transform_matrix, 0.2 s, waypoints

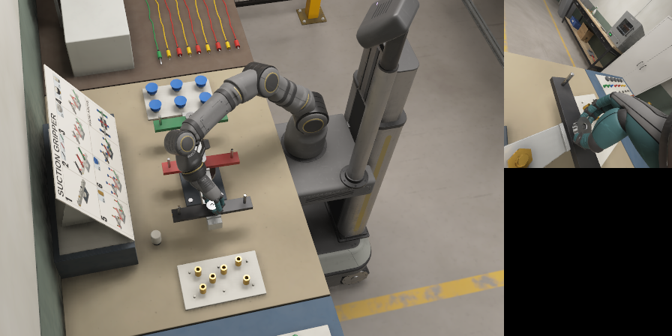R 420 281 939, 0 -1 -100, -50 87 0, 22, tips 12 21 104, 20 56 105, 6 56 105. Base. Camera 602 1211 2491, -17 -54 -82, -97 23 5
matrix: -0.865 -0.501 -0.003 0.420 -0.501 0.865 -0.005 0.281 0.005 -0.003 -1.000 0.939; gripper: 0.022; thumb: 0.012 0.021 0.104; index: 0.020 0.056 0.105; middle: 0.006 0.056 0.105
base: 0.000 0.000 0.000

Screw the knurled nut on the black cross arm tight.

matrix: -1.000 0.021 -0.006 0.419 0.022 1.000 -0.004 0.280 0.006 -0.004 -1.000 0.939; gripper: 0.007; thumb: 0.016 0.048 0.095; index: 0.019 0.042 0.101; middle: 0.005 0.042 0.099
